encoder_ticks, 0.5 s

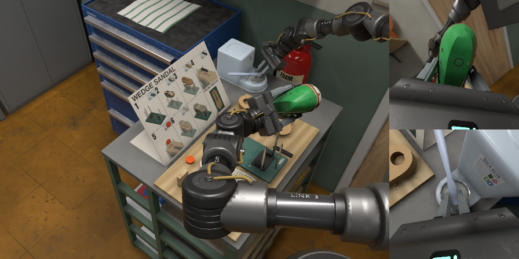R joints 72 41 -124 39 -12 34 -120, 681 -487 71, 43 34 -84, 81 -55 19, 17. L joints 87 30 -115 105 16 43 -147, 413 -34 398, -45 -89 -1, -63 33 -70, 72. Torso joints 877. Base. Camera 251 726 1096, 36 -56 -74, -85 -53 0
2870,2510,640,2487,1915,2436,687,17,3044,2384,741,3237,2233,2534,378,72,877,0,0,2048

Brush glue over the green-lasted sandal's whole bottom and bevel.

2886,2523,637,2515,1906,2425,685,0,3043,2385,741,3238,2235,2534,377,63,877,0,0,2048
